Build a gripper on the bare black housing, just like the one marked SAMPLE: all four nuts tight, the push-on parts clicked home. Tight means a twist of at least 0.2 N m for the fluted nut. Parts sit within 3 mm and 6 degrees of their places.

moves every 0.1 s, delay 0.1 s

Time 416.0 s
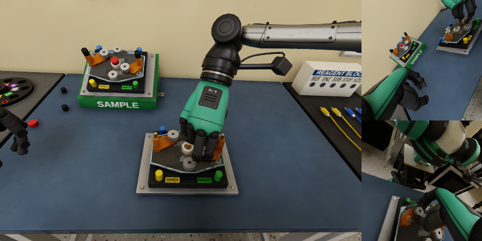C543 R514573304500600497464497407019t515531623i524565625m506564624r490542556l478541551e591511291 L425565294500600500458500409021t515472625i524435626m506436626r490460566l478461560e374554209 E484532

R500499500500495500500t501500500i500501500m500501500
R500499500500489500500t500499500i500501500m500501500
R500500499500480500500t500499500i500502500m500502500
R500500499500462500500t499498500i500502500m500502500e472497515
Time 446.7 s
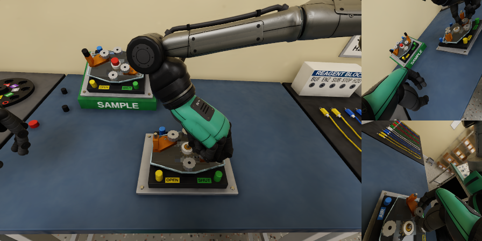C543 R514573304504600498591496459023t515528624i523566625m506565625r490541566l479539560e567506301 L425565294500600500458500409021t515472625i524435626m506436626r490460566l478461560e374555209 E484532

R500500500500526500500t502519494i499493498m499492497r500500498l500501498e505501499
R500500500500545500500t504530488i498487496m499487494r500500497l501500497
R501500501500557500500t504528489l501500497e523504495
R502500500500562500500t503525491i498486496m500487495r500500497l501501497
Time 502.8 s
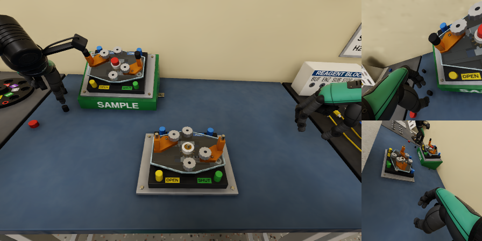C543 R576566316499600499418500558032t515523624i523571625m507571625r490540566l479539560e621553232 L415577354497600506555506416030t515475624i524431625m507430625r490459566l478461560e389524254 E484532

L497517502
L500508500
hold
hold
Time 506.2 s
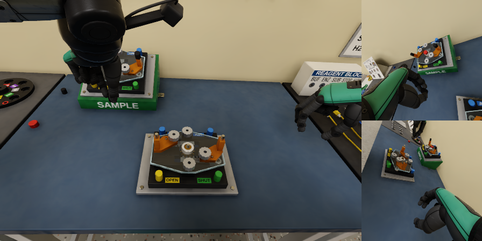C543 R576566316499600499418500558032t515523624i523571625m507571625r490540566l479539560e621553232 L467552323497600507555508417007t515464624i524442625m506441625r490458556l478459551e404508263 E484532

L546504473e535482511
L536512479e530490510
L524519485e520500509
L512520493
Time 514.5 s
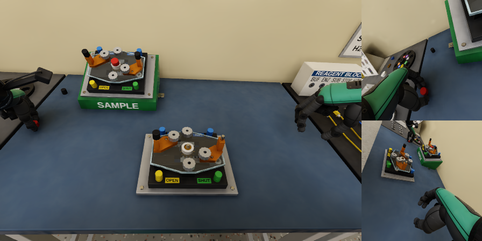C543 R576566316499600499418500558032t515523624i523571625m507571625r490540566l479539560e621553232 L399589338498600503556503417022t515472625i524435626m506435626r490460567l478461559e378526239 E484532

Lt500495500m500505500
Lt500493498i500505498m500504498
Lt501486495i499508497m500506496r500500497l501499498
Lt501483494i498509497m499507496
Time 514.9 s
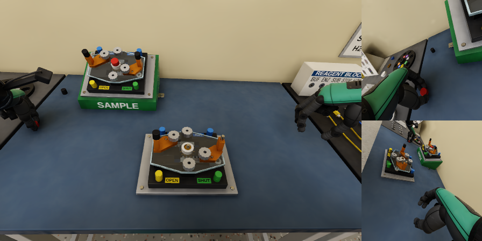C543 R576566316499600499418500558032t515523624i523571625m507571625r490540566l479539560e621553232 L399588338498600503556503417015t515470625i524440626m506439626r490460566l478461559e378526239 E484532

Lt501482494m499507497r500500497l501499497
Lt502482494i498509497m499508497r500500497
Lt501488497i499506498m500506498l500500498
Lr500500497l500500498
L500496500l500500498
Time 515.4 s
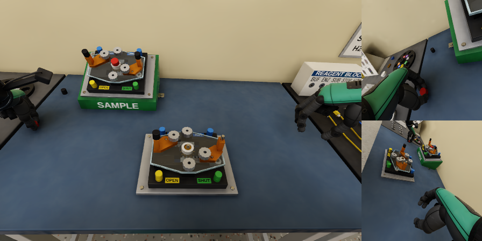C543 R576566316499600499418500558032t515523624i523571625m507571625r490540566l479539560e621553232 L399589338498600503556503417014t515468624i523440626m506438625r490460561l479460555e378526239 E484532

L501489500500501500500t501488496r500499497l500499498
L508478498500503500500
L520469495500507500500r500499498l500499498
L532465492500511500500
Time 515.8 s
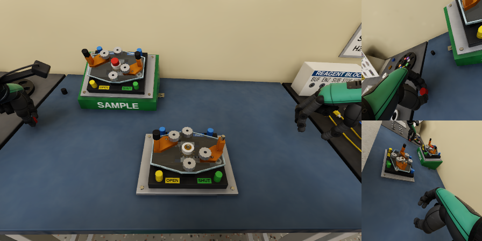C543 R576566316499600499418500558032t515523624i523571625m507571625r490540566l479539560e621553232 L401583337498600503554503416014t515468624i523440626m506438625r490459558l478459553e378525238 E484532

L541468490500514500500r500499498l500499498
L547473489500516500500t502486495i499507497m500507497e501488499
L550477488500518500500t502484495i499508497m500508497r499499499e503487502
L551480487499518500500t502482494i499509497r499499499
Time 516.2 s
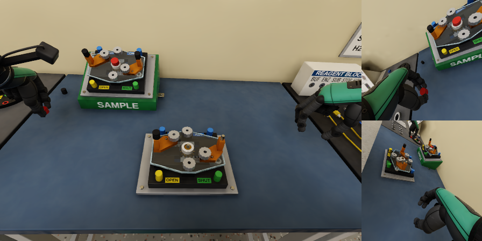C543 R576566316499600499418500558032t515523624i523571625m507571625r490540566l479539560e621553232 L418570333498600504535504407014t515468624i524440625m506438625r490458556l478458551e378520237 E484532

L552482487499519500500m500509496
L553485487500519500500r500499500
L553487487500519499500
L553489487500519499500e510490514
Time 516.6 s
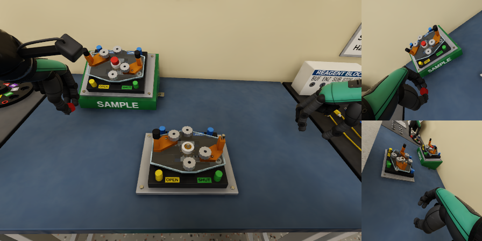C543 R576566316499600499418500558032t515523624i523571625m507571625r490540566l479539560e621553232 L440563327499600504510504401013t515468624i524440625m506438625r490457556l478458551e380517240 E484532

L554490487499519499500
L554491487500519500500
L554493487500519499500
L554495487500519499500
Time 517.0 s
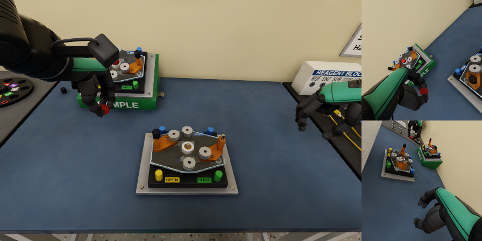C543 R576566316499600499418500558032t515523624i523571625m507571625r490540566l479539560e621553232 L462559322500600504483504402013t515468624i524440625m507438625r490457556l478458551e385513246 E484532

L554496486500519499500e520493522
L554498486500519499500
L554500486500519499500
L553505487500519500500
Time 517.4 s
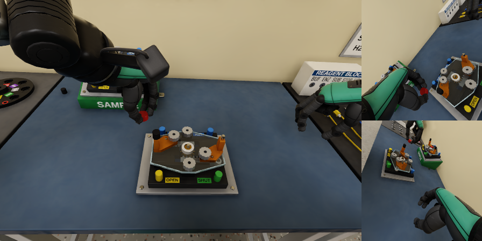C543 R576566316499600499418500558032t515523624i523571625m507571625r490540566l479539560e621553232 L484559316501600503457503410013t515468624i524440625m507438625r490457556l478458551e393511255 E484532

L551509488500518500500e526502523
L543514490500515499500e522505519
L530520493500510499500e516507514
L516522496500506499500
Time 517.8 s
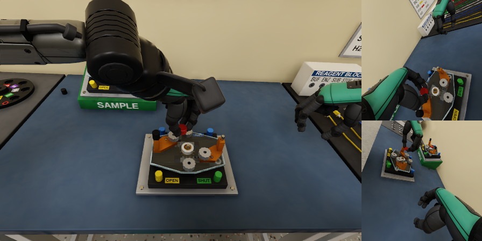C543 R576566316499600499418500558032t515523624i523571625m507571625r490540566l479539560e621553232 L503563311502600502437503422013t515468624i524440625m507438625r490457556l478458551e404512264 E484532

L505518498
L500511499
hold
hold
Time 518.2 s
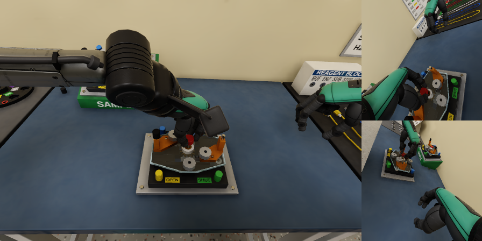C543 R576566316499600499418500558032t515523624i523571625m507571625r490540566l479539560e621553232 L506569310502600502434503425013t515468624i524440625m507438625r490457556l478458551e406515267 E484532

hold
L501502501500500501500
L502504501501499502500
L501507500t503482494i497510496
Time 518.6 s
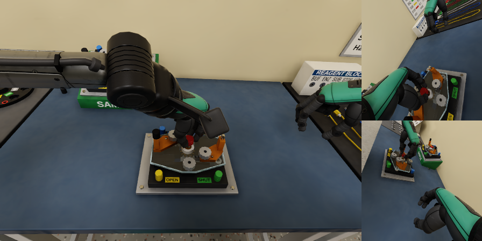C543 R576566316499600499418500558032t515523624i523571625m507571625r490540566l479539560e621553232 L506570310502600502435503424013t515468624i524440625m507438625r490457556l478458551e406516267 E484532

L500507499
L500505499
hold
Lt501488496i499507498m500505498
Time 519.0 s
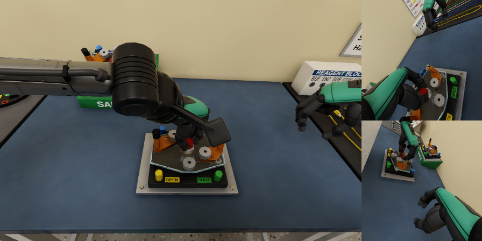C543 R576566316499600499418500558032t515523624i523571625m507571625r490540566l479539560e621553232 L506572310501600503435503424014t516468624i523440625m506439625r490457556l478458551e407516268 E484532

hold
Lt501485495m499506497
L500501500t501480494i499510497m499508497
L500503500t501480493i498510496
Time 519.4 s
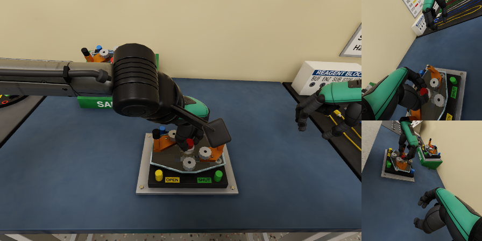C543 R576566316499600499418500558032t515523624i523571625m507571625r490540566l479539560e621553232 L506573310501600503435503424014t516468624i523440625m506439625r490457556l478458551e407516268 E484532

L500504500t501479493i498511496m500509497
L500506500t502479492i498511496m500510496
L500509501t502476491i498512496m500511495
L500510500t503474490i498513495m500512495
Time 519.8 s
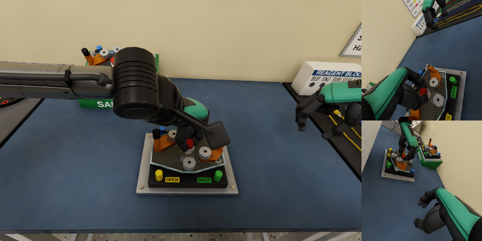C543 R576566316499600499418500558032t515523624i523571625m507571625r490540566l479539560e621553233 L506574310501600504435503424013t516468624i524441625m506439625r490457556l478458551e407517268 E484532

L500510500
L500507501
L499501500t502474490i498511496m499511496
L499495500m499510496
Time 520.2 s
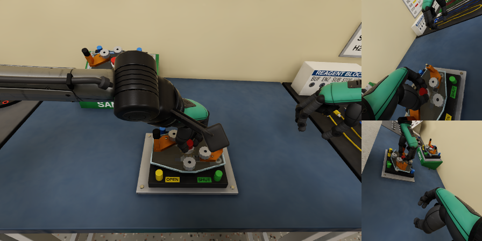C543 R576566316499600499418500558032t515523624i523571625m507571625r490540566l479539560e621553233 L506574311501600504435504424013t516468624i524442625m506440624r490457556l478458551e407518268 E484532

L500495501t501476491
L500496501t501480493i497509497m500509496
hold
Lt501480493m500508497
Lt500486496i499507498m500506498
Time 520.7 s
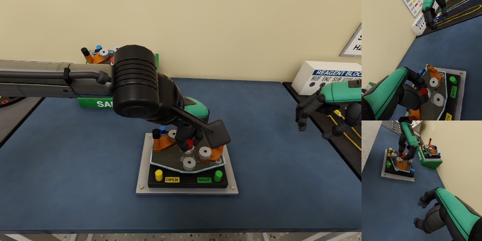C543 R576566316499600499418500558032t515523624i523571625m507571625r490540566l479539560e621553232 L506573310500600503435503424014t516469624i524441625m506439625r490457556l478458551e407517268 E484532

L500498500t500495498i500502499m500502499
L500499500500499500500t500500499i500499500m500499500
L500500500t500501500
Lt500501500i500498500m500498500
Lt500501500i500498500m500498500
Lt500504500i500494500m500495500r500501501l500501501
Lm500496500r500500503l501503503
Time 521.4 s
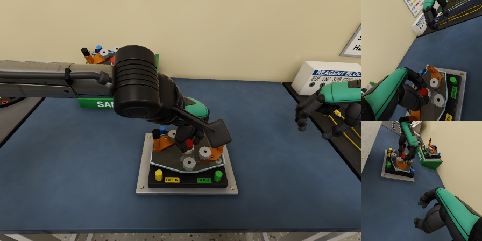C543 R576566316499600499418500558032t515523624i523571625m507571625r490540566l479539560e621553232 L506573310501600503436503423020t516471624i524438625m506436625r490457556l478458551e407517268 E484532

Lt499502500r500501504l501502505
L500497500t499502500i500497500m501498500r500503504l500501503e500496499
L500489500t499501500r500502505l500499504e500492498
L494479501500499500500r500500504l501501504e495489494
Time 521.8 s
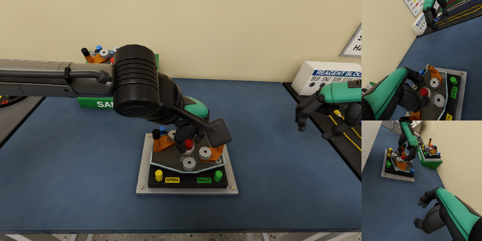C543 R576566316499600499418500558032t515523624i523571625m507571625r490540566l479539560e621553232 L506572310500600503436503423028t515475624i524432626m506432625r490460561l478460555e407517268 E484532

L482470504500496500500m500499500r500500504l501501504e487487488
L468467509500493500500
L456473513500491499500
L449481517500490499500r500500501
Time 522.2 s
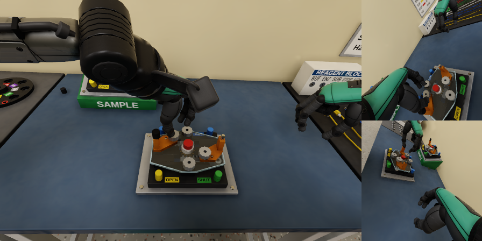C543 R576566316499600499418500558032t515523624i523571625m507571625r490540566l479539560e621553232 L497561313501600504441503419029t515475624i524431626m506431625r490460565l479461559e403512264 E484532

L445487519500489500500
L445491521500488500500e477502477
L446495523500488500500e481501479
L447497524500488500500
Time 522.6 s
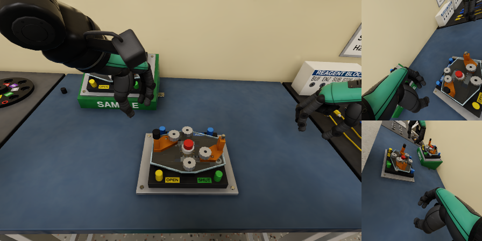C543 R576566316499600499418500558032t515523624i523571625m507571625r490540566l479539560e621553232 L475556321501600504455504411029t515475624i524431626m506431625r490460566l479461559e391513254 E484532

L448499526501488500500
L448501528501488500500
L449503529501489500500
L450505530500488500500
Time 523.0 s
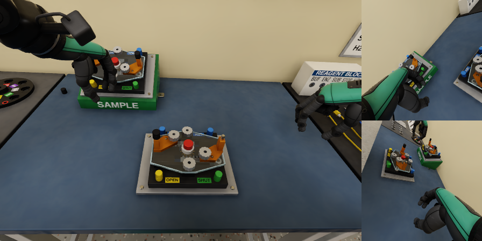C543 R576566316499600499418500558032t515523624i523571625m507571625r490540566l479539560e621553232 L454556333501600505470505405029t515475624i524431626m506431625r490460566l479461559e386515248 E484532

L452506532500488500500e499504500
L453507533501488500500e502502504
L454509535501488500500e503503505
L455511536501488500500
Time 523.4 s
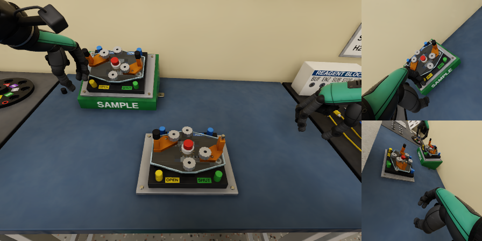C543 R576566316499600499418500558032t515523624i523571625m507571625r490540566l479539560e621553232 L434558346501600505486505401029t515475624i524431626m506431625r490460566l479461559e385517247 E484532

L457513537501489500500
L459515537501489500500
L461518538501489500500
L463521538502489500500
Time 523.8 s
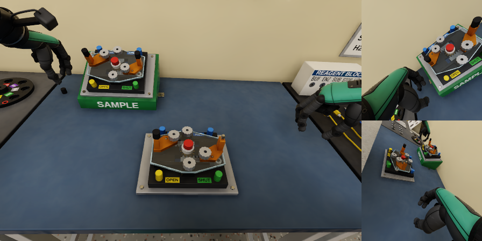C543 R576566316499600499418500558032t515523624i523571625m507571625r490540566l479539560e621553232 L417564361501600505502505400029t515475624i524431626m506431625r490460566l479461559e388521253 E484532

L466526537502490500500e523512525
L472529533502491501500
L481530524502494501500
L490529514501496501500
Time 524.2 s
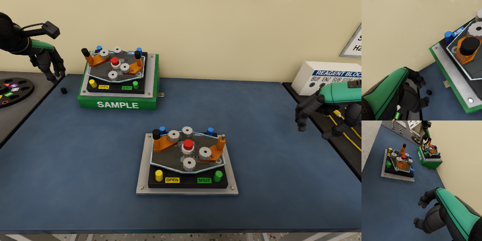C543 R576566316499600499418500558032t515523624i523571625m507571625r490540566l479539560e621553232 L404575376500600506515506401029t515475624i524431626m506431625r490460566l479461559e397526263 E484532

L496522506
L500514502
L500506500
hold
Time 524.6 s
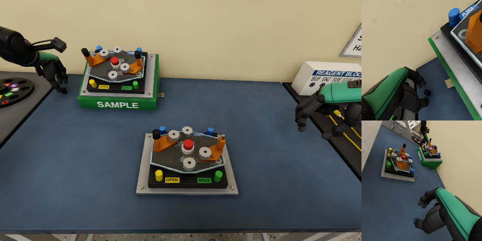C543 R576566316499600499418500558032t515523624i523571625m507571625r490540566l479539560e621553232 L402583378500600507518507402029t515475624i524431626m506431625r490460566l479461559e402531266 E484532

hold
L500506501t500499500i500502500m500502500
L500511501t500495500i500506500m500505500
L501512500m500505500
L500507500t500496500i500506500m500505500
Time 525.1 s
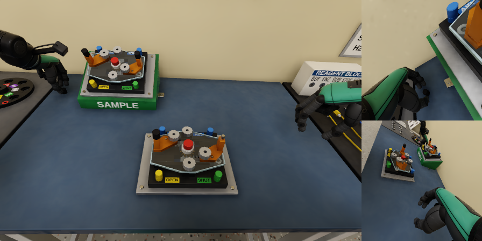C543 R576566316499600499418500558032t515523624i523571625m507571625r490540566l479539560e621553232 L402585378500600507518507402026t515474624i524434626m506433625r490460566l479461559e402533266 E484532

Lt500496500i500506500m500505500
L500501500t500496500i500506500m500505500
Lt500496500m500505500
Lt500496500m500504500
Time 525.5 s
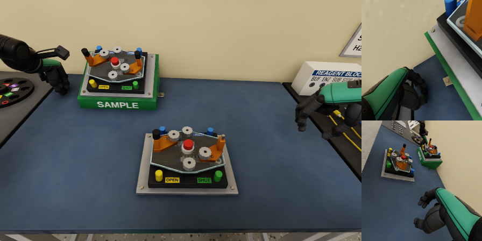C543 R576566316499600499418500558032t515523624i523571625m507571625r490540566l479539560e621553232 L402587379500600507518507402013t515468624i524441626m506440625r490460566l479461559e402534266 E484532

Lt500498499i500502499m500501499
Lt501493498i499505498m500503498r500500499l500500499
L500498499t501488496i499507498m499505497r500500497l501500497
L501492499t501486496i498507498m499506498
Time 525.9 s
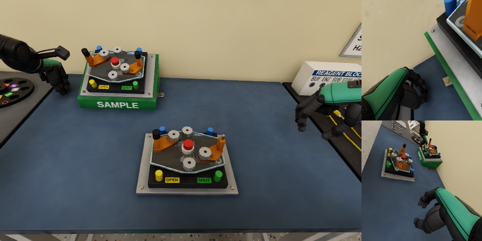C543 R576566316499600499418500558032t515523624i523571625m507571625r490540566l479539560e621553232 L402587379500600507518507402010t515467624i524443625m506441625r490460566l479461559e402534266 E484532

L502482498t501491497i499505498m500505498r500500497l501499497
L507470493i499505498r500500497l501500497
L514460487l500500498e486476487
L523459479t500491497r500500497l500500498e482473482
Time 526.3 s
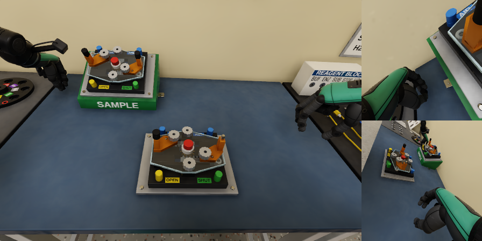C543 R576566316499600499418500558032t515523624i523571625m507571625r490540566l479539560e621553232 L403581377500600507518507402008t515466624i524444625m506442625r490460562l479461555e400531265 E484532

L530462472500500499500t500489497l500500498e481475480
L535469468t501488496i498506498m499506497r500499497l500499498
L538471468t501487496l500499498
L541476467
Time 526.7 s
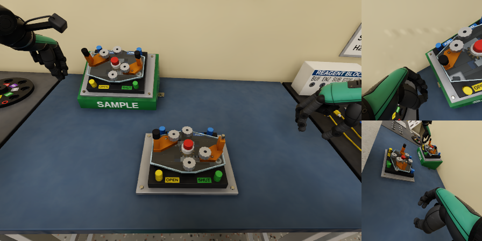C543 R576566316499600499418500558032t515523624i523571625m507571625r490540566l479539560e621553232 L414566367500600508518508402007t515466624i524444625m506442625r490460559l479460553e392521257 E484532

L543478467r500499499l500499499
L544482467i499507498m500506498e498483492
L545483468
L547485469r499499499l500499499
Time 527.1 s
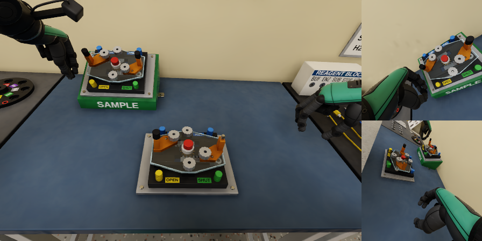C543 R576566316499600499418500558032t515523624i523571625m507571625r490540566l479539560e621553232 L431557353500600508518508402007t515465624i524444625m506442625r490459557l478459551e389515252 E484532

L548486469
L549488470
L549489471
L551490473e518484511
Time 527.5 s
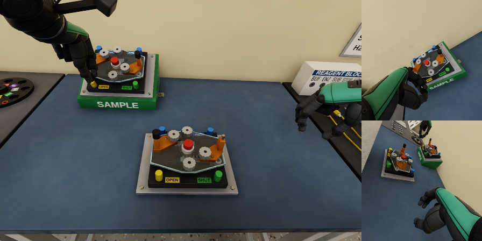C543 R576566316499600499418500558032t515523624i523571625m507571625r490540566l479539560e621553232 L450551341500600508518508402007t515465624i524445626m506442625r490458556l478458551e392510253 E484532

L551492474e522483513
L551494475e525485515
L552495475e529487517
L552495477e532487517
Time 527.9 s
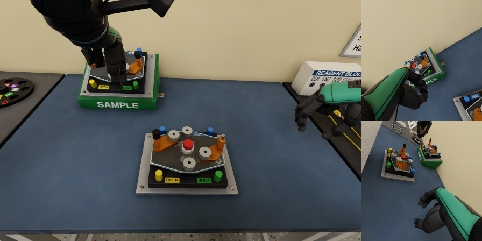C543 R576566316499600499418500558032t515523624i523571625m507571625r490540566l479539560e621553232 L470548330500600508518508402007t515465624i524445626m506442625r490458556l478458551e400504258 E484532

L553497478e535488517
L553499480e539490517
L554500481e543491516
L554503482499500500500e546493515
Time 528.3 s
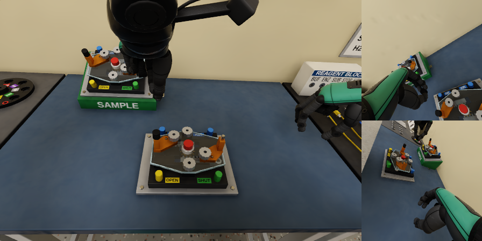C543 R576566316499600499418500558032t515523624i523571625m507571625r490540566l479539560e621553232 L491547320500600508518508402007t515465624i524445626m506442625r490458556l478458551e414499264 E484532

L554505483
L552510485
L548516487
L536521491t500490497r500499499
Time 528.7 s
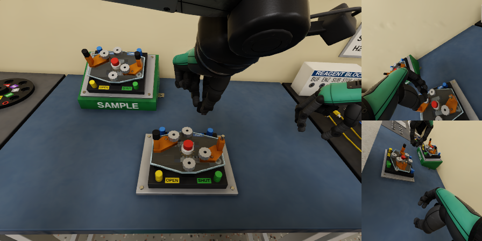C543 R576566316499600499418500558032t515523624i523571625m507571625r490540566l479539560e621553233 L513550313499600507518507402007t515465624i524445626m506442625r490458556l478458551e433497270 E484532

L522524494t500488496
L509521497t500489497e511514507
L503516499t500492498i499504498m500504498e502516507
L500508500e499512505
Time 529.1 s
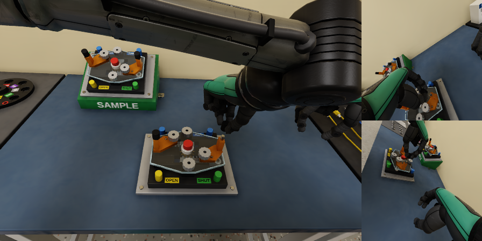C543 R576566316499600499418500558032t515523624i523571625m507571625r490540566l479539560e621553232 L524559310499600507518507402007t515466624i524445625m506442625r490457555l478458550e443501273 E484532

hold
hold
L500500499
hold
